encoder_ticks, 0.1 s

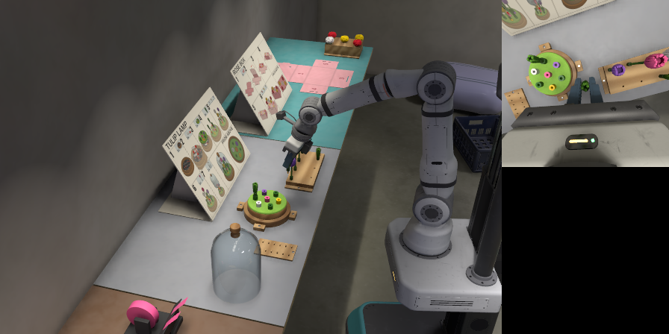R joints 17 2 117 -5 42 12, 506 -149 143, 30 -15 -94, -43 -90 0, 14. Torso joints 332. Camera 546 1463 1209, 4 -83 -56, -100 -4 -1
2242,2076,3376,1996,2522,2180,14,332

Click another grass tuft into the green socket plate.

2172,2106,3357,1966,2515,2268,11,332
